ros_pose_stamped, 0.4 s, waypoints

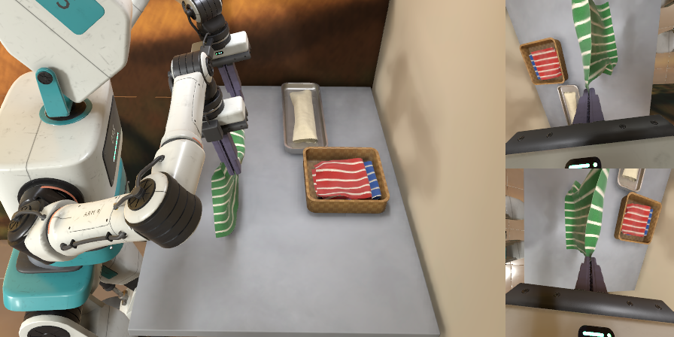R 398 -60 219, 27 3 -96, 96 -10 26, 3. L 427 179 227, 26 2 -96, -96 11 -26, 2. Base. Camera 357 -829 938, 8 72 -68, 99 -10 0
right_pose: {position: {x: 0.3977, y: -0.0600, z: 0.2188}, orientation: {x: 0.734, y: 0.665, z: 0.111, w: 0.078}}
right_gripper: {position: 0.0025}
left_pose: {position: {x: 0.4266, y: 0.1787, z: 0.2272}, orientation: {x: -0.664, y: 0.736, z: -0.080, w: 0.105}}
left_gripper: {position: 0.0020}
base: {forward: 0.0000, left: 0.0000, turn_left: 0.000}

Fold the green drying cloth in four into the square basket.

right_pose: {position: {x: 0.4256, y: -0.0629, z: 0.1951}, orientation: {x: 0.737, y: 0.662, z: 0.110, w: 0.074}}
right_gripper: {position: 0.0023}
left_pose: {position: {x: 0.4544, y: 0.1757, z: 0.2032}, orientation: {x: -0.663, y: 0.737, z: -0.082, w: 0.105}}
left_gripper: {position: 0.0001}
base: {forward: -0.0001, left: -0.0003, turn_left: 0.000}
